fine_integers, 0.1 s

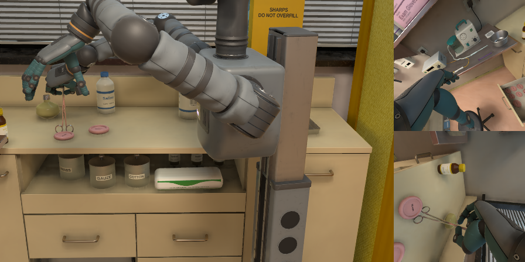R 460 -535 135, -10 -70 -71, 99 -13 -2, 0, tips 18 36 107, 19 55 108, 6 45 63, -10 43 56, -22 42 51. L 439 -45 277, 0 0 -100, -100 0 0, 96, tips 15 12 123, 21 -106 124, 4 -106 125, -13 -107 122, -28 -104 102. Camera 358 1012 569, -21 -91 -35, -98 21 2
46018,-53485,13472,18948,16669,-7951,0,1764,3561,10719,1911,5544,10784,635,4491,6296,-1006,4307,5571,-2179,4165,5105,43885,-4533,27696,-22214,22207,54,9600,1500,1195,12310,2112,-10563,12425,399,-10616,12531,-1257,-10692,12153,-2816,-10435,10224

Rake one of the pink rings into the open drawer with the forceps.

45987,-48375,13446,18975,16725,-7983,0,1784,4350,10284,1998,5075,10463,634,4467,6343,-1021,4323,5552,-2143,4158,5116,43885,-4546,27693,-22211,22210,22,9600,1500,1195,12310,2112,-10563,12425,399,-10616,12531,-1257,-10692,12153,-2816,-10435,10224
